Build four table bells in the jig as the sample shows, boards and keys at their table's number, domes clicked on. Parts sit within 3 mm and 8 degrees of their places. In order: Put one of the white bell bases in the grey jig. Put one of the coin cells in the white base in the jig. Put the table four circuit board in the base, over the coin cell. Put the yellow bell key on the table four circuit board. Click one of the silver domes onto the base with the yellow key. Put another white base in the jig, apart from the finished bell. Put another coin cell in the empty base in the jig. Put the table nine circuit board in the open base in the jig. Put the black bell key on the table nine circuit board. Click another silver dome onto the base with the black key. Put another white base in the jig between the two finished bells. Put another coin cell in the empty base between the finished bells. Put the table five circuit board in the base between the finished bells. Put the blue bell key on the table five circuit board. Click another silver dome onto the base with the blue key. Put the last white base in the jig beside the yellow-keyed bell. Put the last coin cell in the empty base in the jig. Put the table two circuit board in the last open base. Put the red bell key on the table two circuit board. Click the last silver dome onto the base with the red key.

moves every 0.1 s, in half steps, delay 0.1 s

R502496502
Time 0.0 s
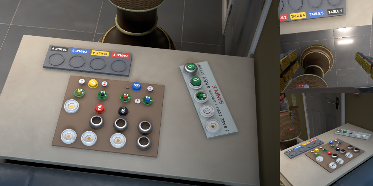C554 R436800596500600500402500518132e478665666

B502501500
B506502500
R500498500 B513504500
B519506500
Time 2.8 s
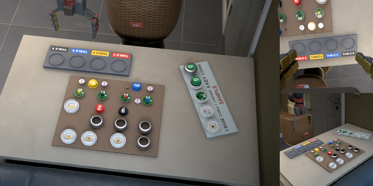C554 R443800540500600500402500519132e486665610

R498514476500500500460
R496530456500500500460
R493542438
R491554420500498500500
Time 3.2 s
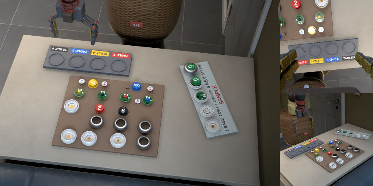C554 R443805533500600500402500519131e484668605

R489564408500498500460
R489572402498498500460
R489574402496500500460
R491568410496500502460
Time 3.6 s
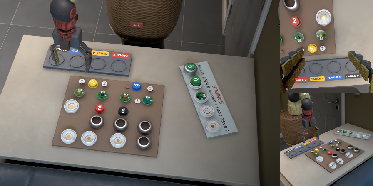C554 R440819513501600502402500518102e477681587

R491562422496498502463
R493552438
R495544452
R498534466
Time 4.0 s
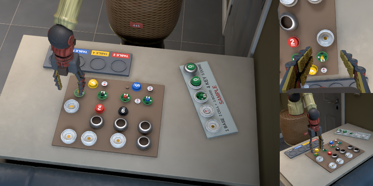C554 R438832498500600501401500517065e473696573

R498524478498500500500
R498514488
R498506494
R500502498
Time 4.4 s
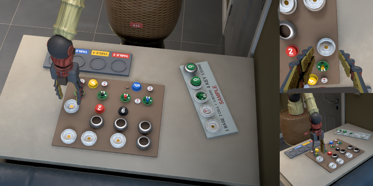C554 R438838493500600501401500517060e472702568

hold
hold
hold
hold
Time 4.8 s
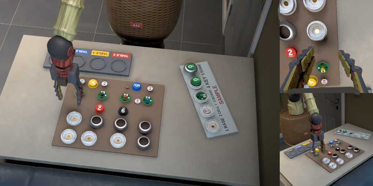C554 R438838492500600500401500517060e472703567

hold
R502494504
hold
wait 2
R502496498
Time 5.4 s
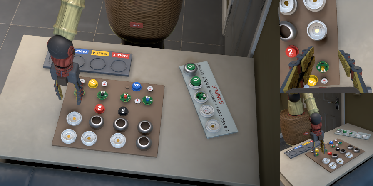C554 R438838493500600500401500517060e472702567

R504496494
R506498482
R510502472500498500500
R512504460
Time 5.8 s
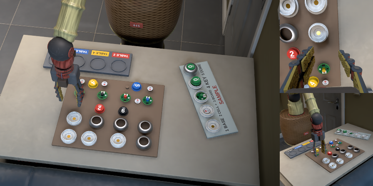C554 R438838490500600500401500517060e472703566

R514506456
R514504458
R512502466
R508500478
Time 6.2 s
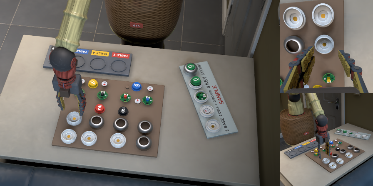C554 R441840481500600501401500516060e473709561

R504500490
hold
hold
R502496502
hold
